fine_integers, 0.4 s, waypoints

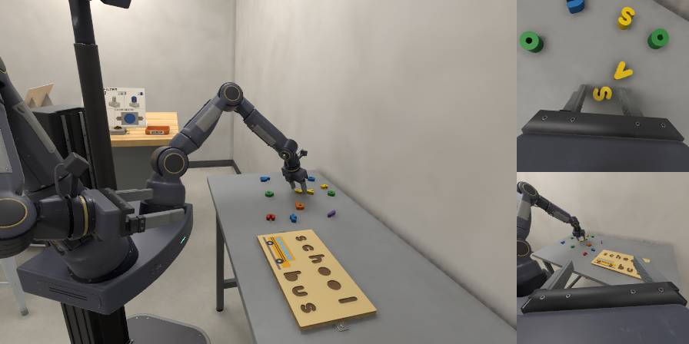R 295 -224 293, 51 84 -18, 86 -52 4, 110. L 497 550 22, 25 35 -90, 81 -58 0, 59. Base. Camera 581 -654 558, -21 91 -36, 97 24 5
29542,-22406,29344,-17537,-10252,-15000,11000,49686,54961,2192,-25610,-13133,-5802,5928,0,0,0

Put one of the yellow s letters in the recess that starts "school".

29510,-22417,29348,-17525,-10252,-15013,11000,49719,55028,2190,-25595,-13166,-5895,0,10,-12,-2
